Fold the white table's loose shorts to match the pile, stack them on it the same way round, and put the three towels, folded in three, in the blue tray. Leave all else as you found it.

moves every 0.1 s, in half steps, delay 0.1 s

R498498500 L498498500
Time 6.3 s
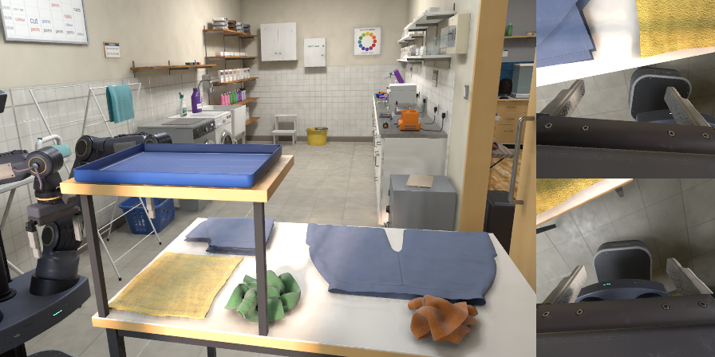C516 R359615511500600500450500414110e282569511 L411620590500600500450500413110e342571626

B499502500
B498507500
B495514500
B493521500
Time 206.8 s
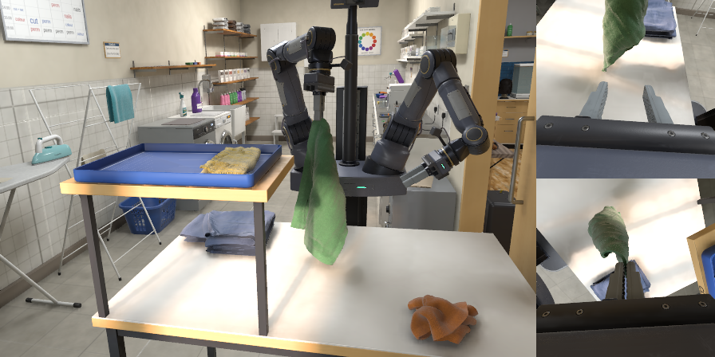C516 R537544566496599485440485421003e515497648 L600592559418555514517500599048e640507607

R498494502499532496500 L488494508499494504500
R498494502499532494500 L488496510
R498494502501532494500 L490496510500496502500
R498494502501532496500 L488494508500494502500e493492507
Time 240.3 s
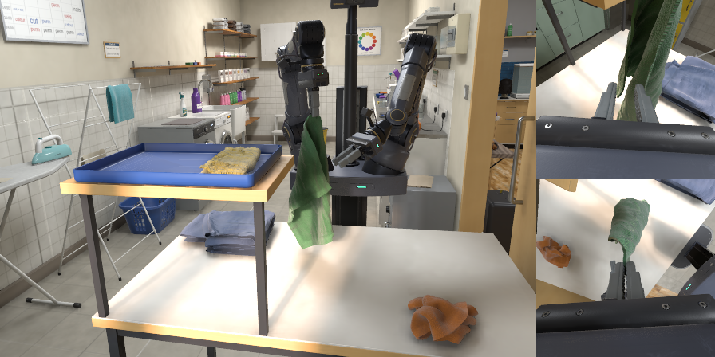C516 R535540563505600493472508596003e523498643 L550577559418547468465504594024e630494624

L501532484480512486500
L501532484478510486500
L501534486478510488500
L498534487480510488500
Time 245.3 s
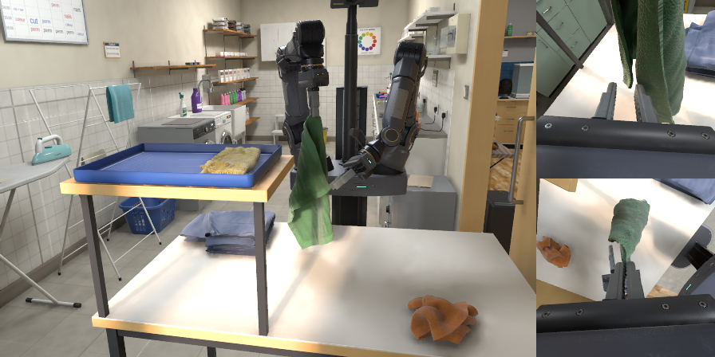C516 R535540563505600493472508596003e523498644 L546593554422552465480532593024e620501615

L484510497
L483510495
L483508495
L488506498
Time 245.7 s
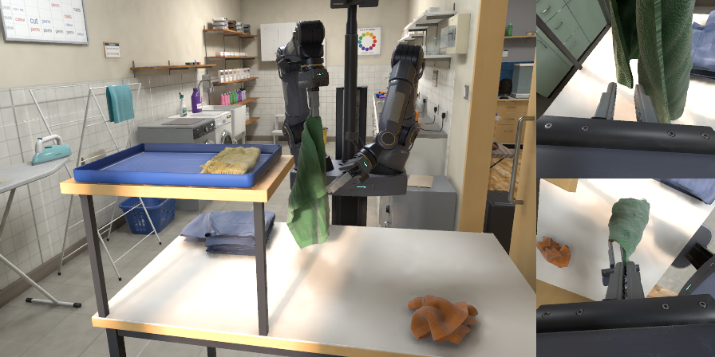C516 R535540563505600493472508596003e523498644 L543595552422552466480532593024e617502613

L492504499
hold
hold
hold
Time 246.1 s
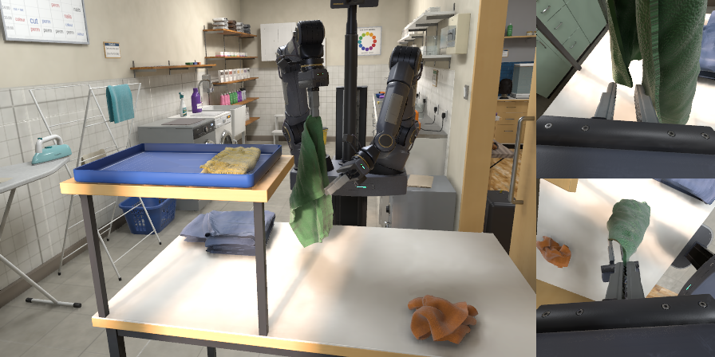C516 R535540563505600493472508596003e523498644 L542596552422552466480532593024e615504612

hold
hold
hold
hold
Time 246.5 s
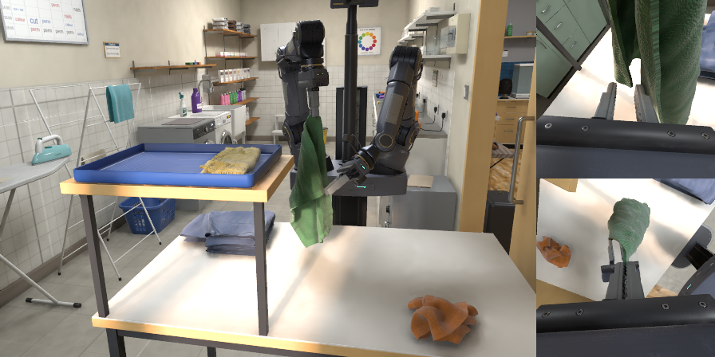C516 R535540563505600493472508596003e523498644 L542596552422552465480532593024e615504612

hold
hold
hold
hold
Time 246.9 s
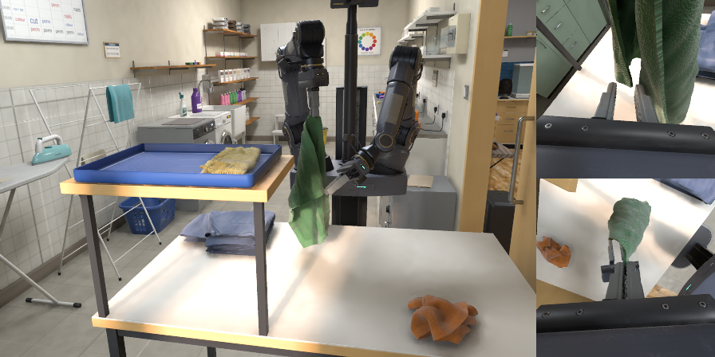C516 R535540563505600493472508596003e523498644 L542596552422552465480532593024e615504612

hold
hold
hold
hold
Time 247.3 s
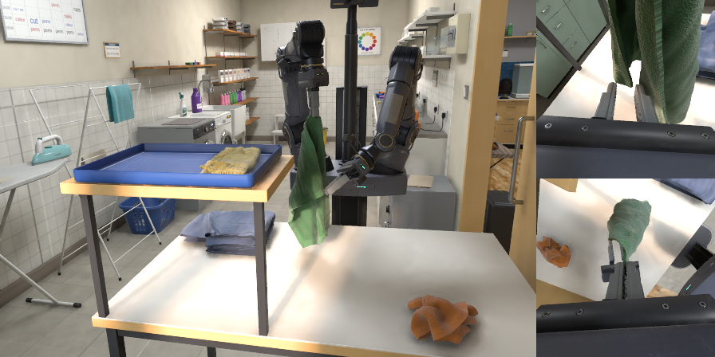C516 R535540563505600493472508596003e523498644 L542596552422552465480532593024e615504612

hold
hold
hold
hold
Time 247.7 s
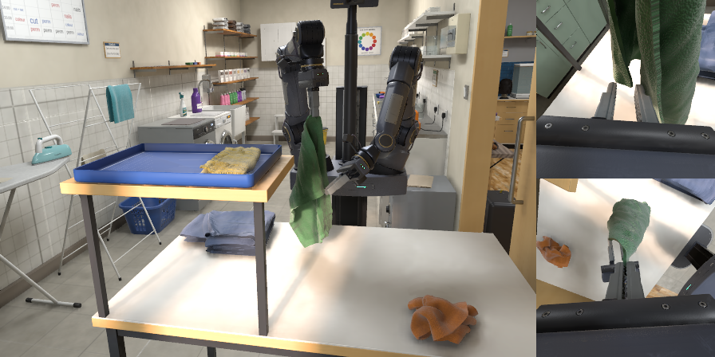C516 R535540563505600493472508596003e523498644 L542596552422552465480532593024e615504612

hold
hold
hold
hold
hold
